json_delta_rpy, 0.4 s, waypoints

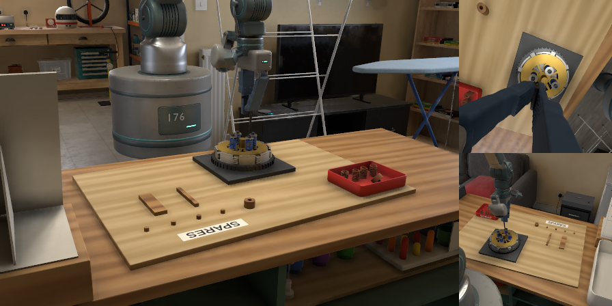R 514 32 173, 0 1 -100, -100 -6 0, 4. Base. Camera 1462 -563 431, -82 47 -32, 49 87 1

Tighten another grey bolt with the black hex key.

{"arm": {"position": {"x": 11.1, "y": -3.5, "z": -0.6}, "rotation": {"roll": -0.2, "pitch": 0.2, "yaw": 50.5}, "grip": 0.00}, "base": {"forward": 0.0, "left": 0.1, "turn_left": 0.0}}
